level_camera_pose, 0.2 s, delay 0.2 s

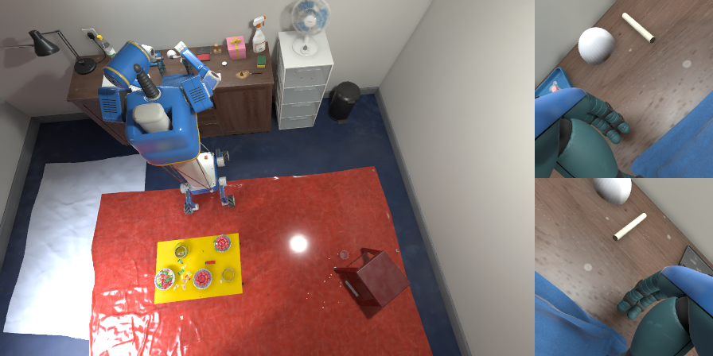R -613 1432 1443, 4 94 -34, -9 34 93, 61, tips 15 8 125, 21 83 126, 4 86 126. L -815 1431 1423, 3 94 -34, 9 -34 -93, 59, tips 15 -9 125, 21 -84 126, 3 -82 126. Base. Camera 1821, 0 94 35, 100 0 0
R347858611504594466491534593061t500500500i500500500m500500500 L296858606503594466509466407059t500500500i500500500m500500500 B500500500

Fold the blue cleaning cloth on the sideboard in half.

R349849609503596471478529593066t500497500i499505499m500502499 L289847602505595470500470404066t500503500i500497500m501495499
